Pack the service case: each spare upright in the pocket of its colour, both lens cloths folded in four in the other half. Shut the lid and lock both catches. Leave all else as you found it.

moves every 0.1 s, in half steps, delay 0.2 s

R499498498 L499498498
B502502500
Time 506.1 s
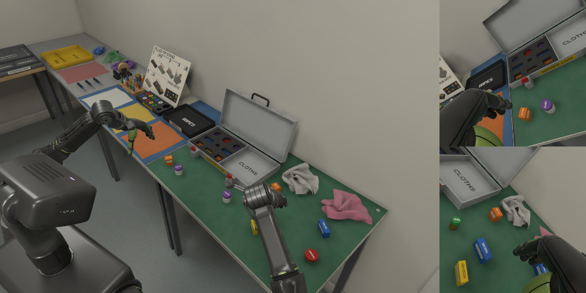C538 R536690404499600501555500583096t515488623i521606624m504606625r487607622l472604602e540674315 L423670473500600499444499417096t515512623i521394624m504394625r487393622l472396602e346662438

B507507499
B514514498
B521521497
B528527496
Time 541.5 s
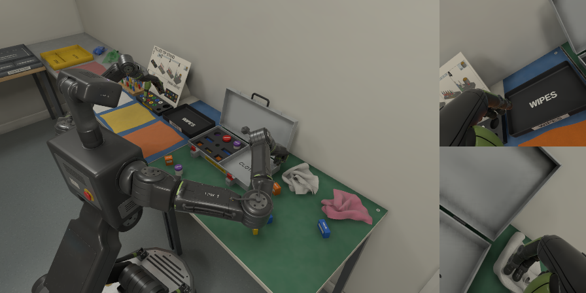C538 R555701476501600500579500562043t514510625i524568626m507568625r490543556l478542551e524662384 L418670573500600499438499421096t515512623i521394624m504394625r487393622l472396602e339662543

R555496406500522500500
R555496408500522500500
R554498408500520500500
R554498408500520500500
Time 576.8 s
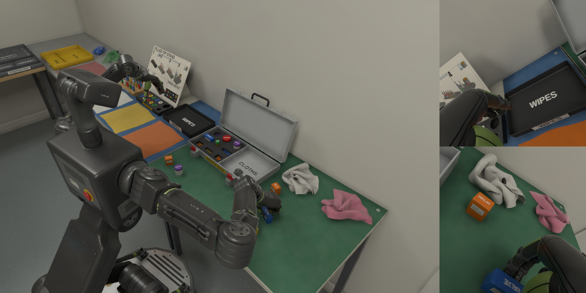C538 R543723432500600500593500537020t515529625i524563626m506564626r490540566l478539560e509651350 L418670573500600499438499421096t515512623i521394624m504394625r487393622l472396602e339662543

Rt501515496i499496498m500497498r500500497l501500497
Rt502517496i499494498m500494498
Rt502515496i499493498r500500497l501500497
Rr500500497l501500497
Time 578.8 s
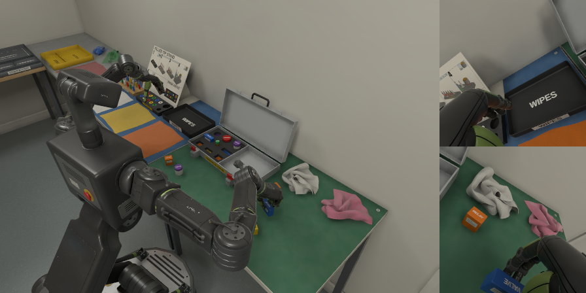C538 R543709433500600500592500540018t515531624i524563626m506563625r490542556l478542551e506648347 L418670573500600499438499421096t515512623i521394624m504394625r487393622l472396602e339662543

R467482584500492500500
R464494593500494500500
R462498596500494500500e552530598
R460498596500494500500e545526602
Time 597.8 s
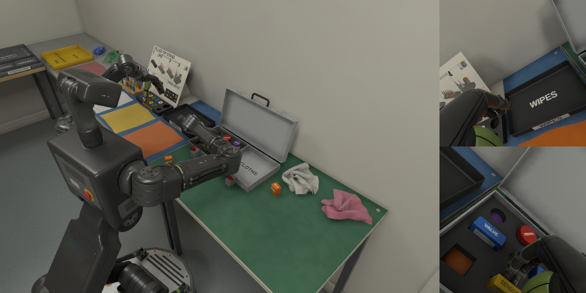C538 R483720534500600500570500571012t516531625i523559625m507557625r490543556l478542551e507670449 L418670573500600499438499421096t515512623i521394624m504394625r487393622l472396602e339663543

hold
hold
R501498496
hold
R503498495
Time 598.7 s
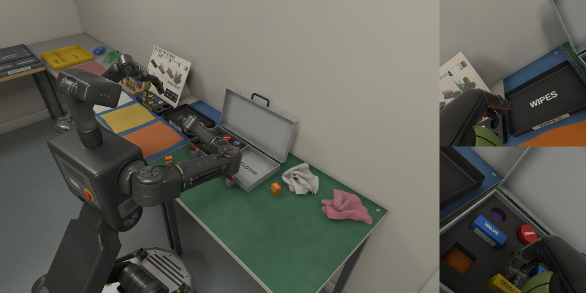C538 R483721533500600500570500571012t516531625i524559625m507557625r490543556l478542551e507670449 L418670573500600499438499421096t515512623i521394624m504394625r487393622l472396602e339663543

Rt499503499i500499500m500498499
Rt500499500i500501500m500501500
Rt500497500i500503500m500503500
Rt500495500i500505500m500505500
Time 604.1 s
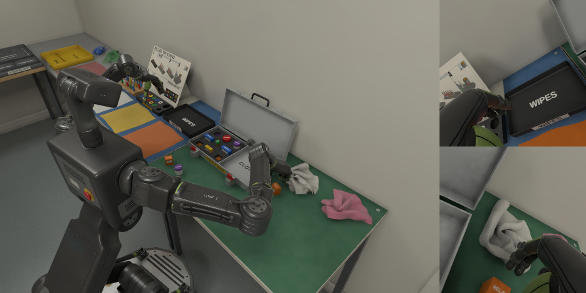C538 R557714466500600500591500541045t515517625i524576625m506577625r490540566l479539559e523661379 L418670573500600499438499421096t515512623i521394624m504394625r487393622l472396602e339662543

R498524501
R499518498
R499510498
R499502498
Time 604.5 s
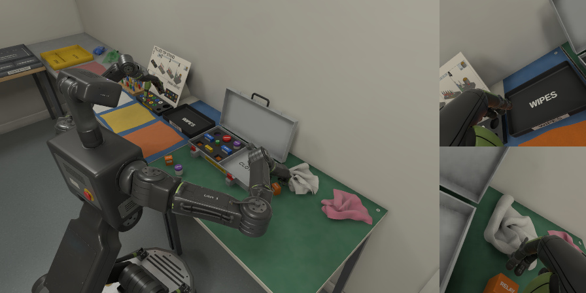C538 R557719466500600500591500541045t515517625i524576625m506577625r490540566l479539559e523663380 L418670573500600499438499421096t515512623i521394624m504394625r487393622l472396602e339662543

hold
hold
Rt500507500i500496500m500495500
hold
Rt500506500i500496500m500495500
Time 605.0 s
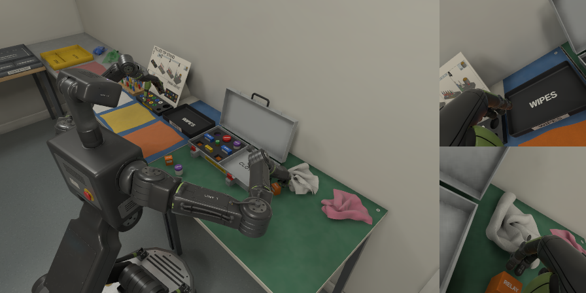C538 R557721466500600500591500541045t515517625i524576625m506577625r490540566l479539559e523663380 L418670573500600499438499421096t515512623i521394624m504394625r487393622l472396602e339662543

Rt500505500i500496500m500495500
Rt500504500i500496500m500495500
Rt500504500i500496500m500495500
Rt500505500i500496501m500495500
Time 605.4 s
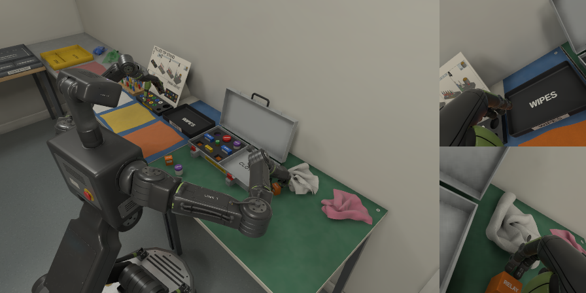C538 R557721466500600500591500541031t515525625i524571625m506570625r490540566l479539559e523663380 L418670573500600499438499421096t515512623i521394624m504394625r487393622l472396602e339662543

Rt500500499i500496501m500499500
Rt500502499i500499500m500499499
Rt500508499i499498499m500497499
Rt501513497i499497498m500494498r500500497l500501498
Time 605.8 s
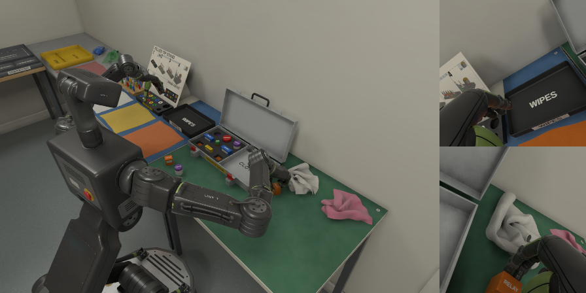C538 R557721466500600500591500541026t515526625i524567626m506567626r490540566l479539559e523663380 L418670573500600499438499421096t515512623i521394624m504394625r487393622l472396602e339662543

Rt501515496i499494498m500493497l501500497
Rr500500497l501501497
Rm500492498r500500497l501501497
Rr500500497
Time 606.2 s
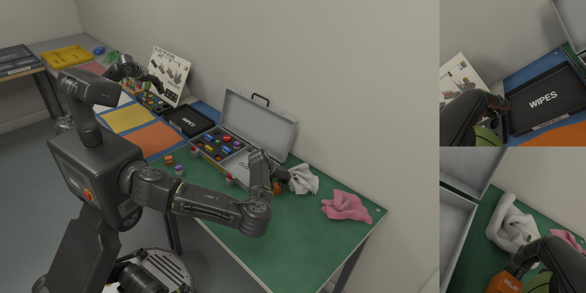C538 R557721466500600500591500541024t515528624i524567625m506567626r490540564l479539558e523663380 L418670573500600499438499421096t515512623i521394624m504394625r487393622l472396602e339662543

Rr500500497l500500498
hold
Rm499492497r500501497l500500498
hold
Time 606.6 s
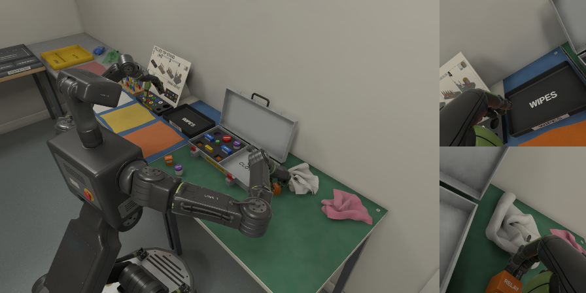C538 R557721466500600500591500541024t515528624i524567625m507566626r490540560l479540554e523663380 L418670573500600499438499421096t515512623i521394624m504394625r487393622l472396602e339662543

hold
Rr499501499l500501499
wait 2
R498476499500498500500r500501499l500501499
R498452501500496500500
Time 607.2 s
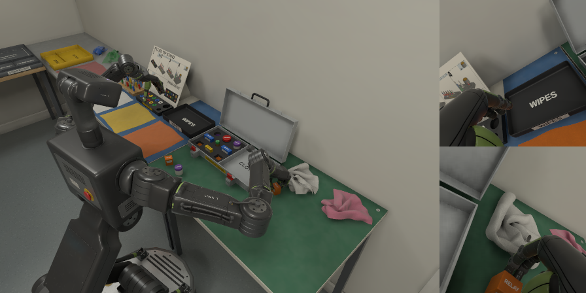C538 R557721466500600500591500541024t515528624i524567625m506566626r490541557l479541552e523663380 L418670573500600499438499421096t515512623i521394624m504394625r487393622l472396602e339662543

R495432504500494500500
R486426508500492500500
R468440526500492500500
R450462543500490500500
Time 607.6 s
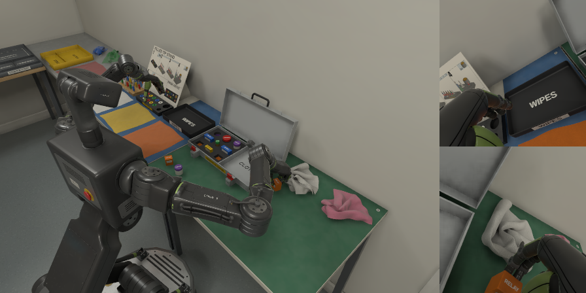C538 R557713466500600500590500543024t515528624i524567625m506566626r490542556l478542551e523661379 L418670573500600499438499421096t515512623i521394624m504394625r487393622l472396602e339662543

R433482558500490500500
R424492564500492500500e511504555
R421498567500490500500
R421496567500490500500
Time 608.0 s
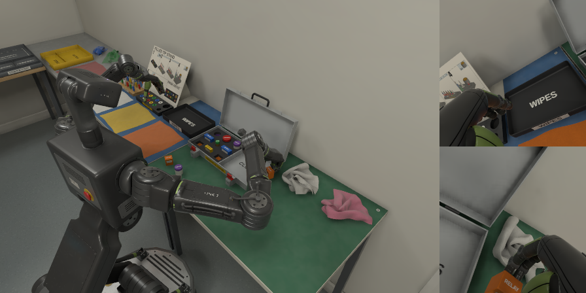C538 R547704475500600500587500549024t515528624i524567625m506566626r490542556l478542551e524661385 L418670573500600499438499421096t515512623i521394624m504394625r487393622l472396602e339662543

R421498566500490500500
R421498566500490500500
R423498565500490500500
R423498567500492500500
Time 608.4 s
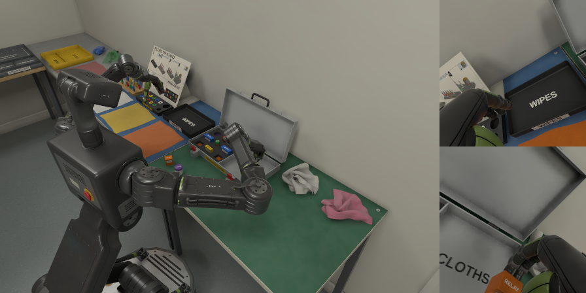C538 R530704489500600500583500555024t515528624i524567625m506566626r490542556l478542551e526662400 L418670573500600499438499421096t515512623i521394624m504394625r487393622l472396602e339662543

R421498567502492499500
R421498566502490499500
R426504562500490500500
R431512559500490500500
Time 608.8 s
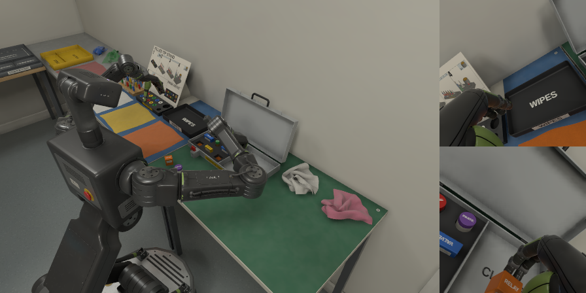C538 R513704504500600500580500560024t515528624i524567625m506566626r490542556l478542551e524664417 L418670573500600499438499421096t515512623i521394624m504394625r487393622l472396602e339662543

R446528544502492499500
R462538529502494499500
R478540517500494500500
R486530510
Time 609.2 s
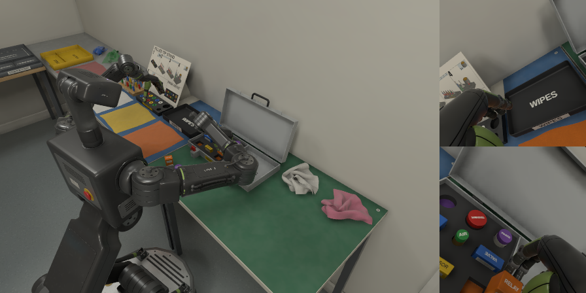C538 R498707516500600500575500566024t515528624i524567625m506566626r490542556l478542551e518666432 L418670573500600499438499421096t515512623i521394624m504394625r487393622l472396602e339662543

R493516504t500513497r500501500
hold
hold
hold
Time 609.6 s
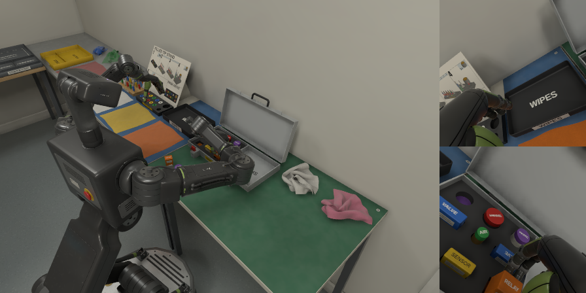C538 R495714519500600500573500568024t515528624i524567625m506566626r490542556l478542551e516669435 L418670573500600499438499421096t515512623i521394624m504394625r487393622l472396602e339662543

hold
hold
R503500495
hold
hold
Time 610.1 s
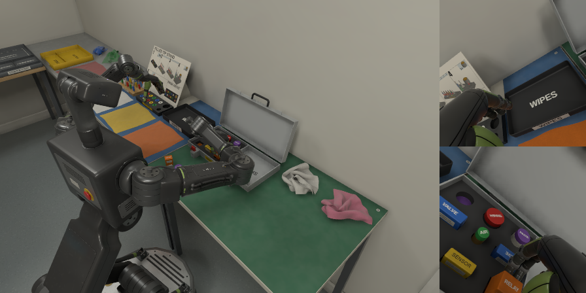C538 R495714519500600500573500568024t515528625i524567625m506566626r490543556l478542551e516669435 L418670573500600499438499421096t515512623i521394624m504394625r487393622l472396602e339662543

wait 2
R499500498500498500500
R501504498
R501506498
R501506498
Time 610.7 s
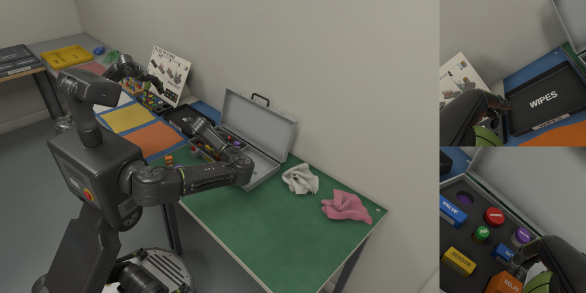C538 R495715519500600500573500568024t515528625i524567625m506566626r490543556l478542551e516669435 L418670573500600499438499421096t515512623i521394624m504394625r487393622l472396602e339662543

R499508498
R501508498
R501508498
R501508498
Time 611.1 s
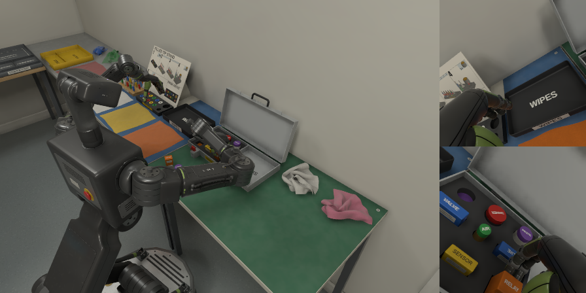C538 R495717519500600500573500568024t515528625i524567625m506566626r490543556l478542551e516670435 L418670573500600499438499421096t515512623i521394624m504394625r487393622l472396602e339662543

R499506498
R499504498
R499502498
R499502498
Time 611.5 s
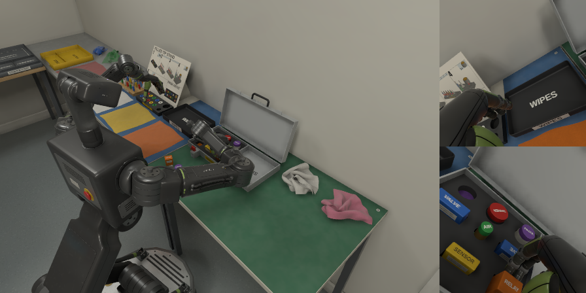C538 R495719519500600500573500568024t515528625i524567625m506566626r490543556l478542551e516671435 L418670573500600499438499421096t515512623i521394624m504394625r487393622l472396602e339662543

hold
hold
hold
Rt500507499i500497500m500496499
Rt501500500i500499500m500499500
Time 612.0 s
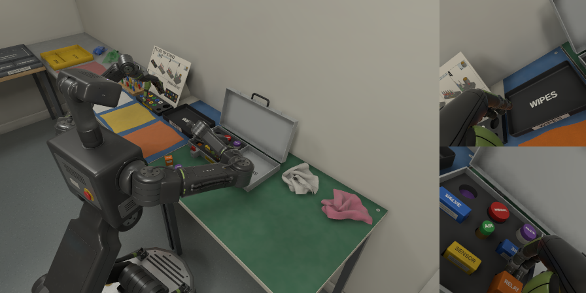C538 R495720519500600500573500568024t515528625i524567625m506566626r490543556l478542551e516671435 L418670573500600499438499421096t515512623i521394624m504394625r487393622l472396602e339662543

Rt500498500i500502500m500502500
Rt500496500i500505500m500504500
Rt500494500i500507500m500506500r500499502l500499501
Rt500496500i500503500r500498504l501497503
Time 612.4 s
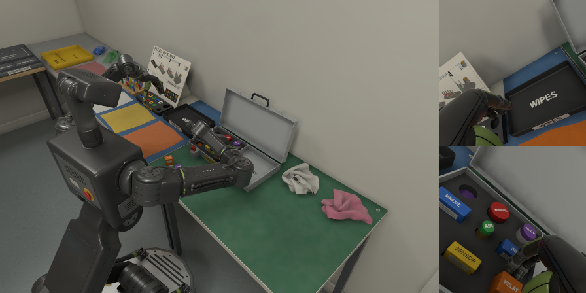C538 R495720519500600500573500568028t515525625i524568625m506568626r490543556l478542551e516671435 L418670573500600499438499421096t515512623i521394624m504394625r487393622l472396602e339662543

Rr500499503l501498505
Rr500499506
Rl500500502
Rr500499505l500500502
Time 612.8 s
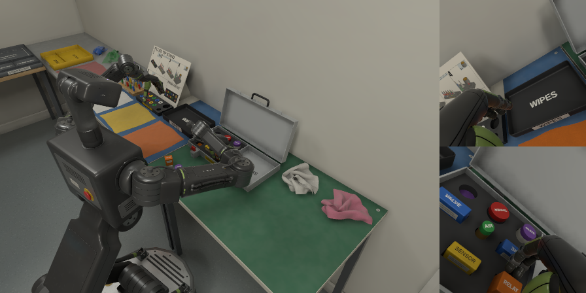C538 R495719519500600500573500568037t515521625i524572625m506573626r490541560l479539555e516671435 L418670573500600499438499421096t515512623i521394624m504394625r487393622l472396602e339662543

Rr500500502
Rr500500502l500500502
hold
R501486496500498500500t500491499i500509500m500508499l500500502
R501464496500496500500
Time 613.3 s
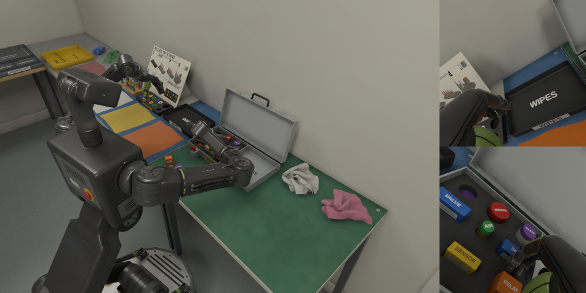C538 R495719519500600500573500568037t515521625i524572625m506573626r490540565l478539557e516671435 L418670573500600499438499421096t515512623i521394624m504394625r487393622l472396602e339662543

R497440497502492499500l501500501
R495422495502490499500t500498500
R478428487500488500500m500501500
R451450474498488501500
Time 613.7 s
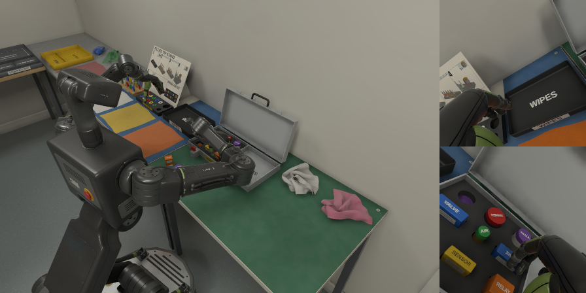C538 R495713519500600500571500571053t515513624i524581625m506580625r490540566l478539559e517668434 L418670573500600499438499421096t515512623i521394624m504394625r487393622l472396602e339662543

R426474464500488500500
R412488458500486500500
R404496454500486500500
R404500454498486501500
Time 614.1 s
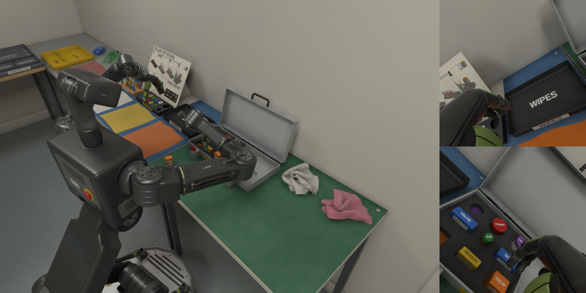C538 R486702515501600501564499577054t515512624i524581625m506581625r490540566l479539559e518663435 L418670573500600499438499421096t515512623i521394624m504394625r487393622l472396602e339662543

R404504454499486502500
R409508455501488502500e481486536
R423520461500488500500e481470536
R444536472498490501500e483488528
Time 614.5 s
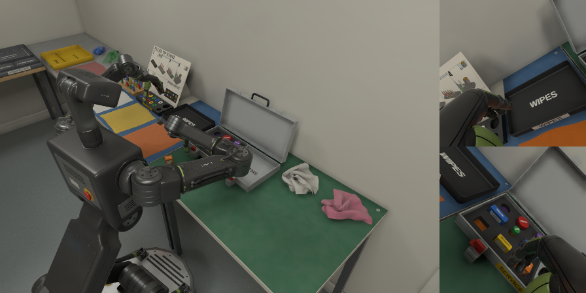C538 R465702505500600500556499583054t515512624i524581625m506581625r490540566l479539559e514664440 L418670573500600499438499421096t515512623i521394624m504394625r487393622l472396602e339662543

R466544480498492501500e489516513
R480540487500494500500e493522506
R487526491501496502500
R495510495
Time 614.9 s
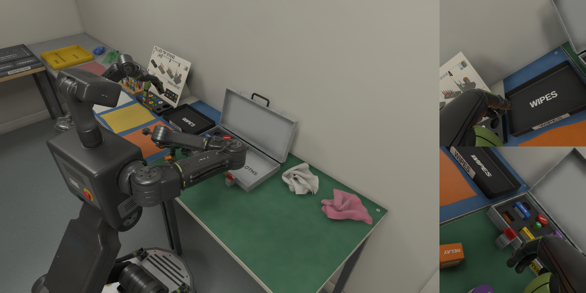C538 R452709499501600500550500587054t515512624i524581625m506581625r490540566l479539559e511662446 L418670573500600499438499421096t515512623i521394624m504394625r487393622l472396602e339662543

R499500498500498500500
hold
hold
R499506498
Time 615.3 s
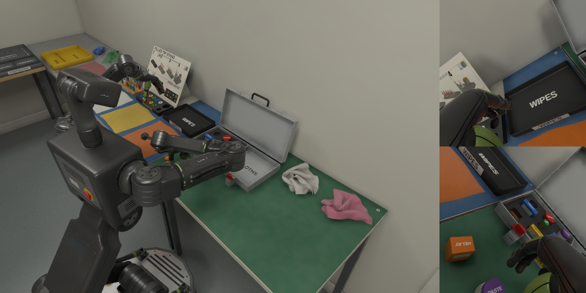C538 R451713498500600500548500588054t515512624i524581625m506581625r490540566l479539559e510664446 L418670573500600499438499421096t515512623i521394624m504394625r487393622l472396602e339662543

R498512499
R495520497
R495526497500502500500
R498528499
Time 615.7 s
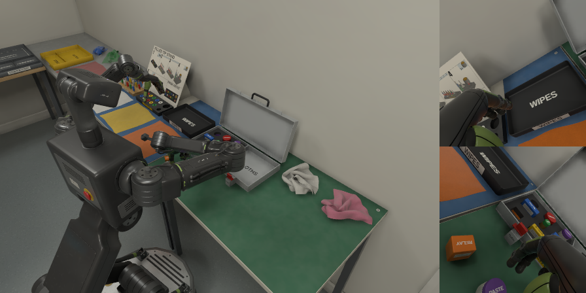C538 R450714498500600500547500588054t515512624i524581625m506581625r490540566l479539559e510665447 L418670573500600499438499421096t515512623i521394624m504394625r487393622l472396602e339662543

R499526498500500500500
R499522498
R501512498
hold
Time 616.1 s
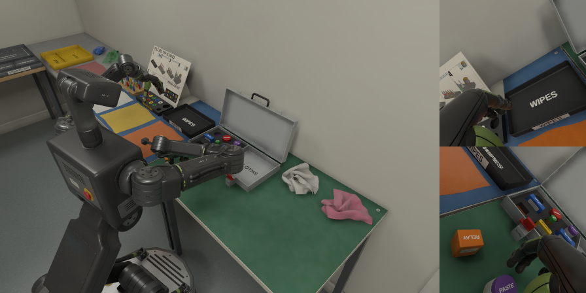C538 R450720498500600500548500588054t515512624i524581625m506581625r490540566l479539559e509668447 L418670573500600499438499421096t515512623i521394624m504394625r487393622l472396602e339662543

R499500496
hold
hold
Rt500505500i500495500m500495500
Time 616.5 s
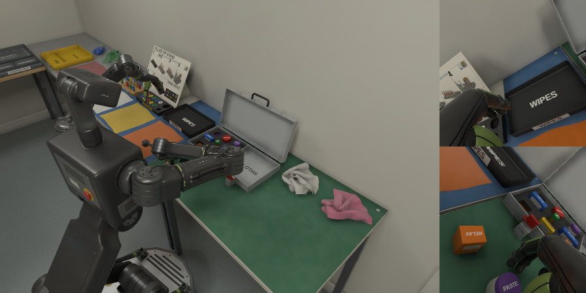C538 R450722498500600500548500588054t515512624i524581625m506581625r490540566l479539559e509669447 L418670573500600499438499421096t515512623i521394624m504394625r487393622l472396602e339662543

hold
Rt500505500i500495500m500495500
Rt500504500i500495500m500496500
Rt500504500i500495500m500496500
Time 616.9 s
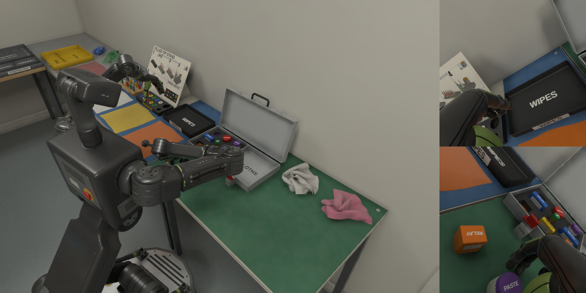C538 R449722498500600500548500588046t515516624i524577625m506577625r490540566l479539559e509669447 L418670573500600499438499421096t515512623i521394624m504394625r487393622l472396602e339662543

Rt500504500i500495500m500496500
Rt500504500i500495500m500496500
Rt500504500i500495500m500496500
Rt500499500i500495500m500496500
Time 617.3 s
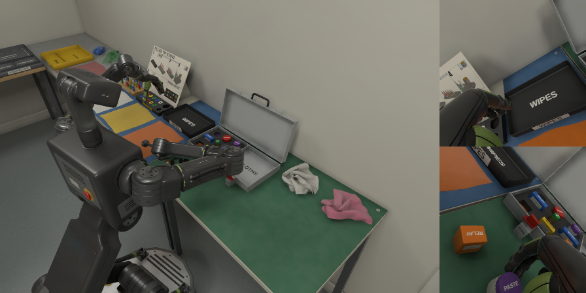C538 R449722498500600500548500588036t515521624i524571625m506572625r490540566l479539559e509669447 L418670573500600499438499421096t515512623i521394624m504394625r487393622l472396602e339662543

Ri500499500m500496501
Rm500496501
Rm500495500
Rt500505499i500496499m500498499
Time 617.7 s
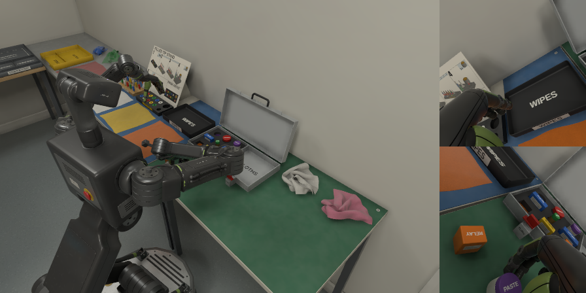C538 R449722498500600500548500588033t515520624i524568626m506567626r490540566l479539559e509669447 L418670573500600499438499421096t515512623i521394624m504394625r487393622l472396602e339662543

Rt501510499i499494499m500497498r500500498l500500498
Ri499495499m500498498r500500497
Rt501510498m500497498r500500497l501500497
Ri499495499m500496499r500500497
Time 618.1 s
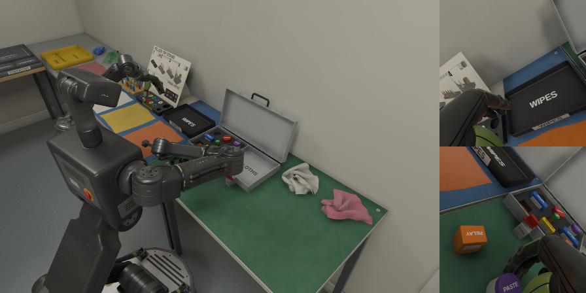C538 R449722498500600500548500588030t515521624i524566626m506566625r490540565l479539558e509669447 L418670573500600499438499421096t515512623i521394624m504394625r487393622l472396602e339662543

Rm500496499r500500497l501501498
Rr500500497l500500498
Rt500509499r500500497l500500498
hold
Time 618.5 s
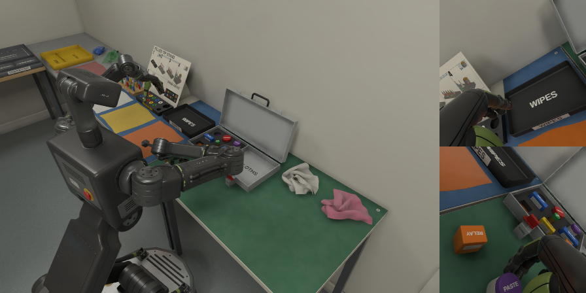C538 R449722498500600500548500588030t515522624i524567626m506566625r490540561l479540555e509669447 L418670573500600499438499421096t515512623i521394624m504394625r487393622l472396602e339662543

Rr500501497l500501498
hold
hold
R501478498r499501499l500501499
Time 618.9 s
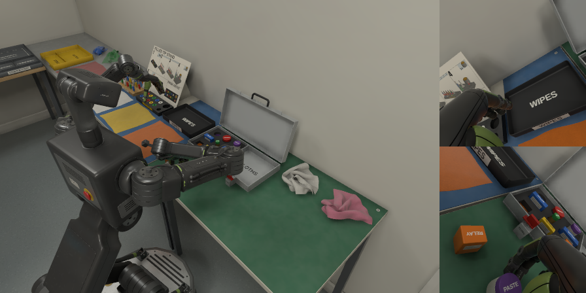C538 R449722498500600500548500588030t515521624i524567626m506566625r491541558l479540553e509669447 L418670573500600499438499421096t515512623i521394624m504394625r487393622l472396602e339662543

R501454498
R500428500
R502416501t501510498r500501499l500501499
R510420514500498500500t501511497i500494498m500495498
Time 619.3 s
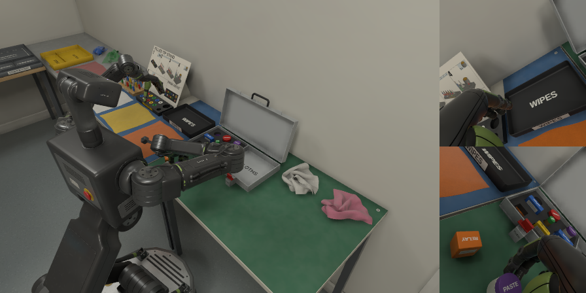C538 R450716498500600500548500588030t515521625i524567626m506566625r490542557l478541552e509667447 L418670573500600499438499421096t515512623i521394624m504394625r487393622l472396602e339662543

R521436530t501513497i499493498r500501499
R535460552i499493498
R549482572e505494495
R555494580e501504498
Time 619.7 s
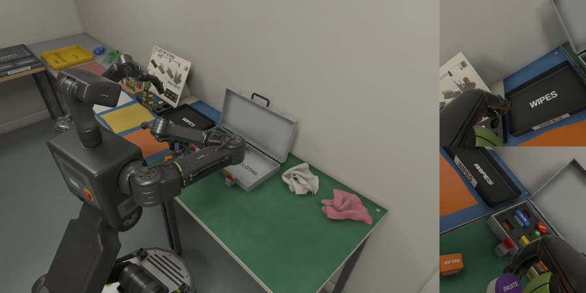C538 R453701503500600500547500588030t515522624i524566625m506566625r490543556l478542551e510657448 L418670573500600499438499421096t515512623i521394624m504394625r487393622l472396602e339662543

R558498582
R556496584502498499500
R556498584
R556496584
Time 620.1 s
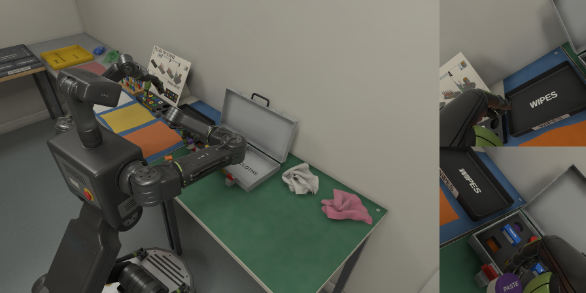C538 R464700521500600499547501588030t514522624i524566625m506566625r490543556l478542551e511656447 L418670573500600499438499421096t515512623i521394624m504394625r487393622l472396602e339662543

R556498584
R556498584
R556498582502498499500
R556496582
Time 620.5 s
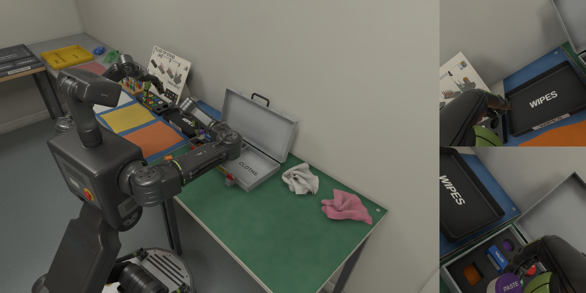C538 R475700537500600499547501589030t514522624i524566625m506566625r490543556l478542551e507655451 L418670573500600499438499421096t515512623i521394624m504394625r487393622l472396602e339662543

R555500580
R549514573
R540532562504498499500
R528550542
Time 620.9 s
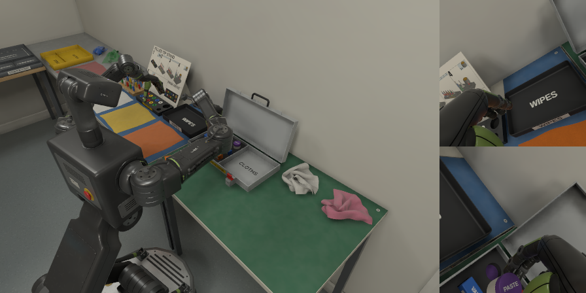C538 R488700558500600499546501589030t514522624i524566625m506566625r490543556l478542551e499654460 L418670573500600499438499421096t515512623i521394624m504394625r487393622l472396602e339662543

R520558526
R512552513
R506536507
R502518501
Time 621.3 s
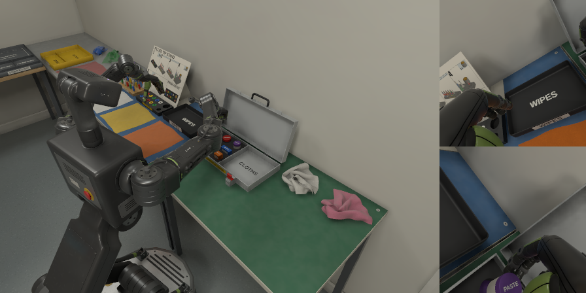C538 R494711566500600500545500589030t514522624i524566625m506566625r490543556l478542551e489659467 L418670573500600499438499421096t515512623i521394624m504394625r487393622l472396602e339662543

hold
hold
hold
hold
hold
